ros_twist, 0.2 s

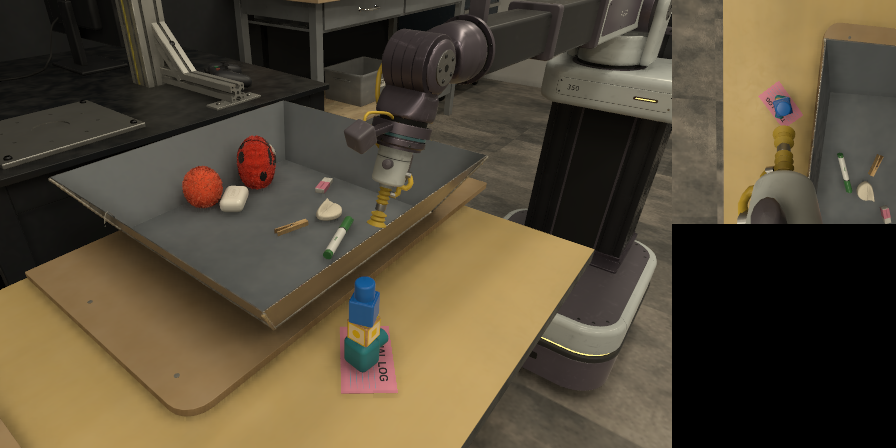R 963 -24 208, 35 -1 -94, 29 -95 12, 40. Camera 1387 268 519, -65 -55 -52, -64 77 -1

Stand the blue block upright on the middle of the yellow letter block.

twist: {linear: {x: -0.056, y: 0.004, z: 0.089}, angular: {x: 0.00, y: -0.60, z: 0.01}}
gripper: {position: 0.040}
